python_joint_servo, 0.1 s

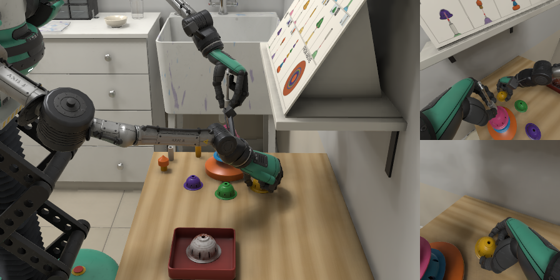R joints 62 19 -68 48 63 -32 33, 677 -75 15, 0 43 -90, 100 0 0, 30, tips 15 15 124, 15 77 126, 6 44 74, -10 40 66, -22 39 60. L joints 108 31 -117 89 84 -29 57, 587 9 194, -9 -35 -93, -96 27 0, 8, tips 14 -34 124, 24 -57 126, 7 -58 125, -10 -43 56, -22 -42 51. Torso joints 258. Base. Camera 590 -1102 653, -4 89 -45, 100 4 -1
right.servo_j([1.075, 0.334, -1.188, 0.846, 1.099, -0.552, 0.584])
right.gripper.move(0.030)
right.move_thumb(0.015, 0.015, 0.124)
right.move_index(0.015, 0.077, 0.126)
right.move_middle(0.006, 0.044, 0.074)
right.move_ring(-0.010, 0.040, 0.066)
right.move_little(-0.022, 0.039, 0.060)
left.servo_j([1.890, 0.547, -2.043, 1.560, 1.466, -0.514, 0.997])
left.gripper.move(0.008)
left.move_thumb(0.014, -0.034, 0.124)
left.move_index(0.024, -0.057, 0.126)
left.move_middle(0.007, -0.058, 0.125)
left.move_ring(-0.010, -0.043, 0.056)
left.move_little(-0.022, -0.042, 0.051)
torso.move(0.258)
base.move(0.000, 0.000, 0.000)

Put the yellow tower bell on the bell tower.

right.servo_j([1.077, 0.339, -1.189, 0.855, 1.095, -0.557, 0.591])
right.gripper.move(0.025)
right.move_thumb(0.015, 0.017, 0.124)
right.move_index(0.015, 0.072, 0.126)
right.move_little(-0.021, 0.039, 0.060)
left.servo_j([1.867, 0.529, -2.079, 1.546, 1.421, -0.464, 1.039])
left.gripper.move(0.000)
left.move_thumb(0.016, -0.043, 0.122)
left.move_index(0.023, -0.051, 0.124)
left.move_middle(0.006, -0.054, 0.123)
left.move_ring(-0.010, -0.042, 0.056)
left.move_little(-0.021, -0.041, 0.052)
torso.move(0.257)
